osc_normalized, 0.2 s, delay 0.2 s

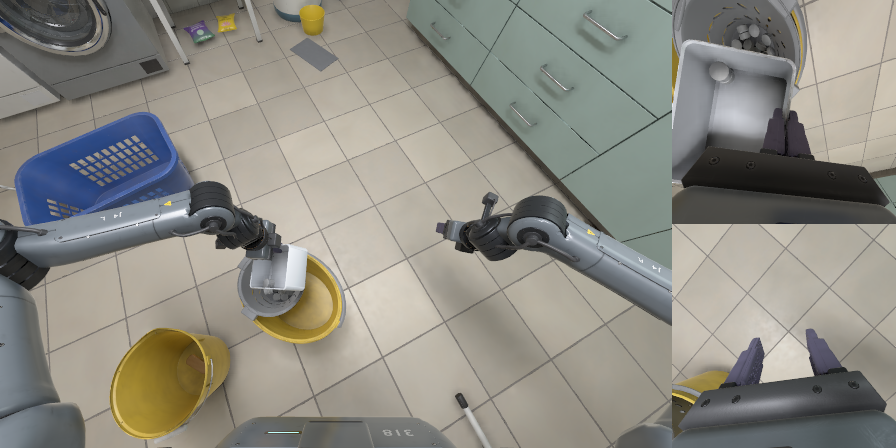R 448 -330 448, 42 -8 -91, -20 -98 0, 60. L 406 174 414, 8 -16 -98, 99 -5 9, 8. Base. Head 0 69. Camera 216 0 1095, 36 0 -93, 0 -100 0

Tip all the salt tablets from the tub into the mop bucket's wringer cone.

[0.000, 0.000, 0.000, 0.000, 0.000, 0.000, -0.27, 0.006, -0.080, 0.003, -0.038, -0.001, 0.033, 1.00, 0.000, 0.000, 0.000, 0.000, 0.000]
